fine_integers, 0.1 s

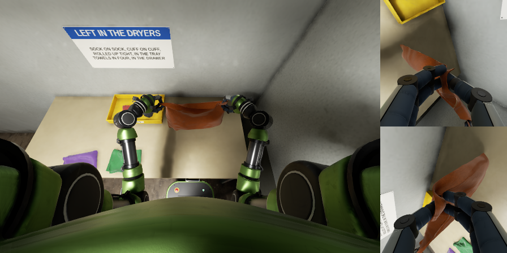R 541 -187 1173, 56 33 -76, -65 -39 -65, 0, tips 0 -8 147, 12 8 148, -12 6 148. L 543 159 1172, 55 -34 -76, 65 -40 65, 0, tips 0 4 145, 12 -4 147, -12 -4 147. Base. Head 0 63. Camera 96 0 1784, 45 0 -89, 0 -100 0
54067,-18654,117277,-21695,12286,-4527,0,0,-766,14676,1152,754,14775,-1152,603,14750,54253,15926,117228,21772,12104,4417,0,0,417,14525,1151,-406,14677,-1152,-420,14721,0,0,0,2,10996

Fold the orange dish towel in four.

54064,-18659,117283,-21695,12285,-4530,0,0,-170,14415,1152,278,14600,-1152,107,14561,54253,15940,117231,21771,12104,4421,9,0,-1995,13059,1151,1468,13697,-1152,1577,13621,-2,1,-2,13,10991
